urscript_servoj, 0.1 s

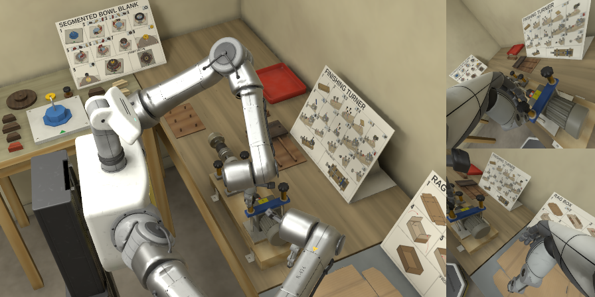R joints 55 90 -45 119 -80 62 -159, 477 -264 247, -22 12 -97, 89 43 -14, 89, tips 10 -2 134, 25 104 136, 6 104 135, -12 104 131. L joints 119 22 -101 108 -73 94 -9, 407 -1 210, 0 0 -100, -32 -95 0, 20, tips 15 -31 134, 27 -68 136, 6 -68 135, -11 -47 60. Torso joints 713. Base. Camera 127 -1173 1492, 14 73 -66, 96 -26 -9
servoj([0.9568, 1.5759, -0.7922, 2.0690, -1.3945, 1.0753, -2.7678]) # right
rq_move(36) # right
set_thumb([0.010, -0.002, 0.134]) # right
set_index([0.025, 0.104, 0.136]) # right
set_middle([0.006, 0.104, 0.135]) # right
set_ring([-0.012, 0.104, 0.131]) # right
servoj([2.0837, 0.3893, -1.7557, 1.8871, -1.2669, 1.6437, -0.1634]) # left
rq_move(205) # left
set_thumb([0.015, -0.031, 0.134]) # left
set_index([0.027, -0.068, 0.136]) # left
set_middle([0.006, -0.068, 0.135]) # left
set_ring([-0.011, -0.047, 0.060]) # left
set_torso([0.713])
set_base([0.000, 0.000, 0.0000])

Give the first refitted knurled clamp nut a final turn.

servoj([0.9584, 1.5752, -0.7918, 2.0676, -1.3941, 1.0770, -2.7680]) # right
set_middle([0.006, 0.105, 0.135]) # right
set_ring([-0.012, 0.105, 0.131]) # right
servoj([2.1037, 0.4078, -1.7331, 1.9703, -1.3918, 1.6099, -0.3179]) # left
rq_move(240) # left
set_thumb([0.020, -0.072, 0.115]) # left
set_index([0.022, -0.045, 0.127]) # left
set_middle([0.006, -0.048, 0.125]) # left
set_base([0.000, 0.000, -0.0001])
